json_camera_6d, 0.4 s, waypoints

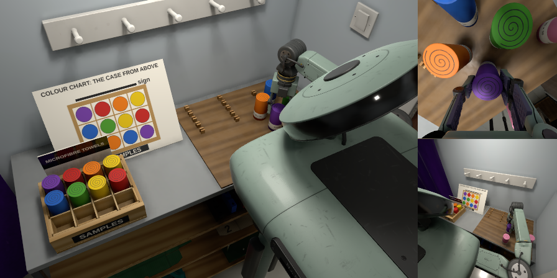R 255 -104 1239, -3 69 73, 96 23 -18, 50. Base. Camera 1709, 2 -68 -73
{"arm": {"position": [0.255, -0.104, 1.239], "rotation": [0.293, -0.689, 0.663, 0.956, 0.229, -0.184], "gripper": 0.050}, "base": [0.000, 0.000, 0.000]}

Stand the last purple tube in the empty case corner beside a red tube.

{"arm": {"position": [0.253, -0.130, 1.206], "rotation": [0.284, -0.690, 0.665, 0.959, 0.221, -0.180], "gripper": 0.042}, "base": [0.000, 0.000, 0.000]}
